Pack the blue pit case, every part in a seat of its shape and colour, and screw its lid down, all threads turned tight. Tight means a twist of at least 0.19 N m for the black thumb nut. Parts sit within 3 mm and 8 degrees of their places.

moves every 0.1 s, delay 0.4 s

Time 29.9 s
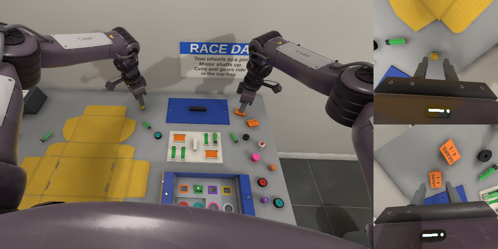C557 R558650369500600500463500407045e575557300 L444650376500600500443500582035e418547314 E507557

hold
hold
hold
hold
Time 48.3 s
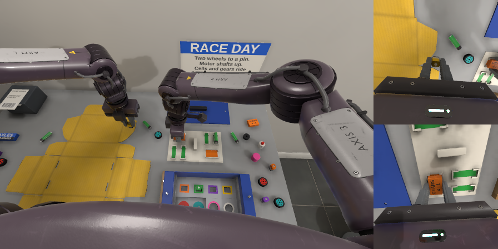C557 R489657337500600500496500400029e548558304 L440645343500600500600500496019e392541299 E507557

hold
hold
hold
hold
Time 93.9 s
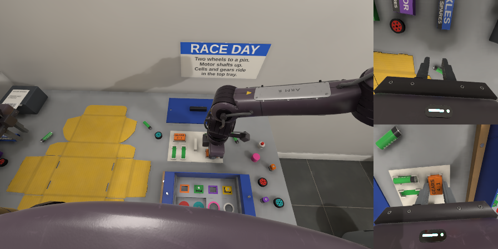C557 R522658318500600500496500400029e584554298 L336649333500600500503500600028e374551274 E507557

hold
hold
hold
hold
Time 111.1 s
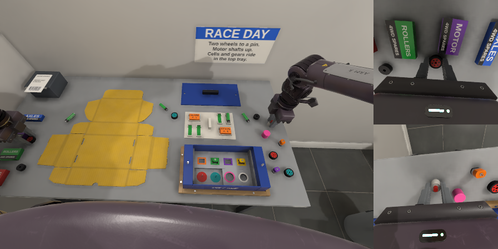C557 R592659354500600500496500400022e603552290 L338661336500600500503500600030e379558281 E507557

hold
hold
hold
hold
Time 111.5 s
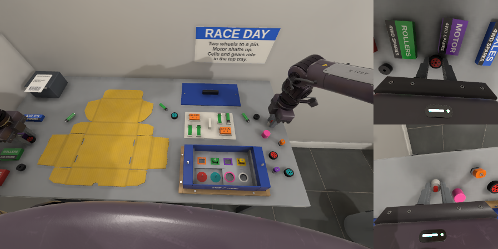C557 R594653351500600500496500400022e605546287 L340655334500600500504500600030e381551279 E507557

hold
hold
hold
hold
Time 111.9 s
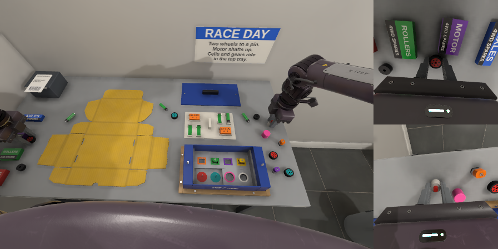C557 R594653351500600500496500400022e605546287 L340655334500600500504500600030e381551279 E507557

hold
hold
hold
hold
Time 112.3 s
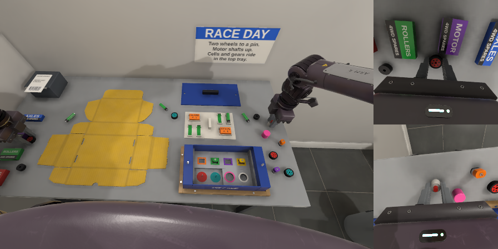C557 R594653351500600500496500400022e605546287 L340655334500600500504500600030e381551279 E507557

hold
hold
hold
hold
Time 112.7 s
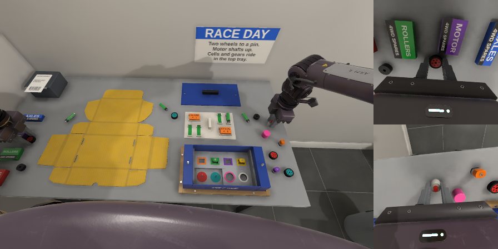C557 R594653351500600500496500400022e605546287 L340655334500600500504500600030e381551279 E507557

hold
hold
hold
hold
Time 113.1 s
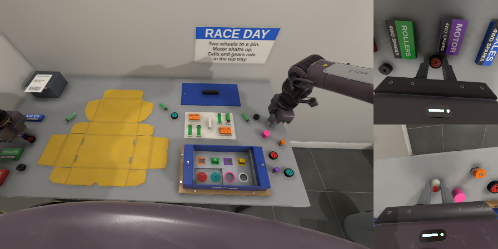C557 R594653351500600500496500400022e605546287 L340655334500600500504500600030e381551279 E507557

hold
hold
R500498499 L502492499
R500495499 L505484498
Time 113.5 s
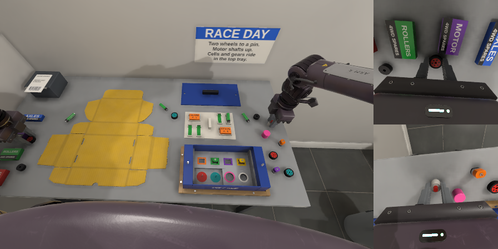C557 R594653351500600500496500400022e605546287 L340655334500600500504500600030e381551279 E507557

R501491498 L516477495
R500488496 L529473492
R497486493 L541476490
R493485489 L548482489499500500500
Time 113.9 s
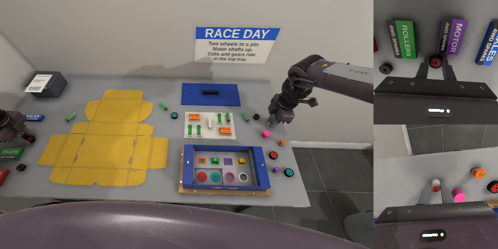C557 R591658354500600500496500400022e604551290 L339659336500600500503500600030e378556279 E507557

R490485485 L552486488
R488486482 L553488488
R488487480 L553490488
R487487479 L553491488
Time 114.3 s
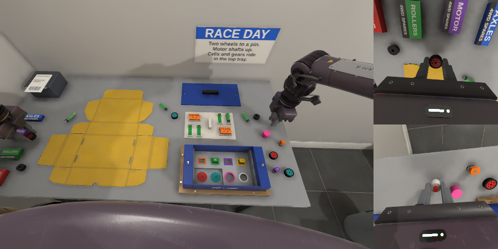C557 R590652351500600500496500400022e607548287 L355649332500600500503500600030e372553264 E507557

R487488479e506491492 L553493488
R487489478 L553493488
R486490478 L553493488
R486490479 L553494488
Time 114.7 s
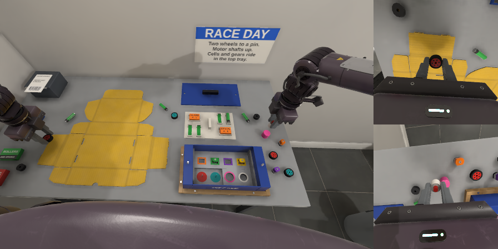C557 R587641342500600500496500400022e613539279 L377638326499600500504500600030e372547255 E507557

R486491478 L552495488
R486492478 L552495487e504495520
R486492478 L553495488e506493526
R486492478 L553496488
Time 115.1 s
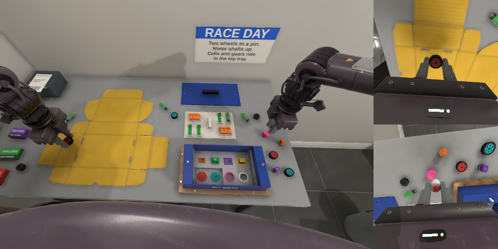C557 R580635332500600500496500400022e616535275 L403635320499600500504500600030e372546257 E507557

R485494477e501500497 L553496488e512493536
R485494477 L553496488e516491540
R485495477 L552495488e520492542
R486495477 L552497487e528494546
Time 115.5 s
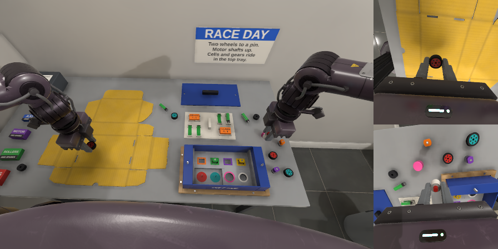C557 R574633323500600500496500400022e618535272 L423634316500600500504500600030e375545267 E507557

R485497477 L553497488e535490548
R484498477500499501500 L553497488e541487547
R485500477 L552497488e544490543
R485501477 L553496488e551488540
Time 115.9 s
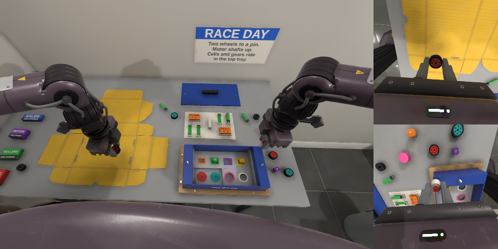C557 R566635315501600500497500400022e619539272 L445637310499600500502500600030e383546284 E507557

R485506477 L553497487e556487536
R485509479 L553498487e556492530
R488512481 L552499487e556499523
R490515485 L552498488e556494517
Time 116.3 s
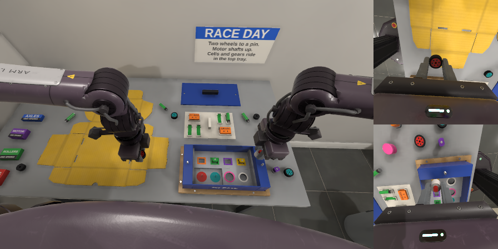C557 R558635304500600500498500400022e619539272 L471636305499600500502500600030e403541304 E507557

R493515490 L551497488e557490511
R496513494 L548497489e553494506
R498511496 L539499490e540500503
R498507498 L528499492
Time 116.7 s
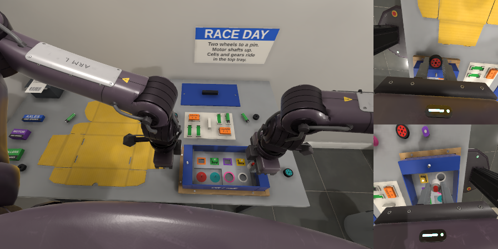C557 R553641296500600500498500400022e617542276 L494636300499600500502500600030e429538315 E507557

R498504499 L517499495
R498502499 L509499497
R499501500
L500500499
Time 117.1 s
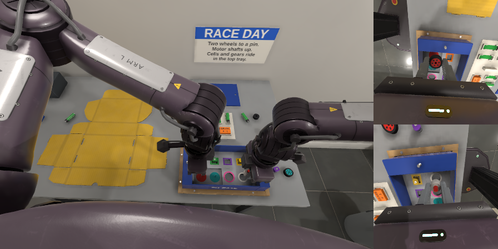C557 R552645295500600500498500400022e615544277 L510635296499600500502500600030e448536317 E507557

R499499499
hold
R499499499
hold
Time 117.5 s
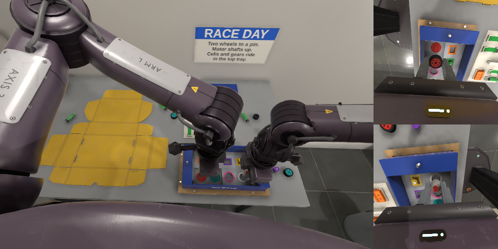C557 R552647295500600500498500400022e615545278 L514635296500600500502500600030e451537317 E507557

L498500500
R498499500 L497500500
L497500500
hold
